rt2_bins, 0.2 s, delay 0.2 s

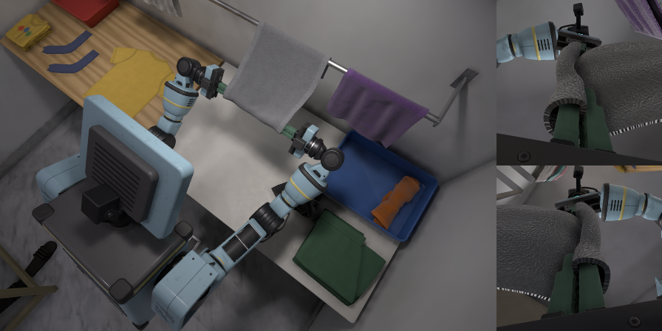R 613 -150 417, -2 100 0, -60 -1 -80, 3. L 614 52 416, 2 -100 0, 60 1 80, 4. Base. Camera 211 -382 1267, 25 25 -94, 62 -79 -5

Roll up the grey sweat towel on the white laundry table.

0 128 128 128 129 81 127 255 128 128 128 128 81 128 242 128 128 128
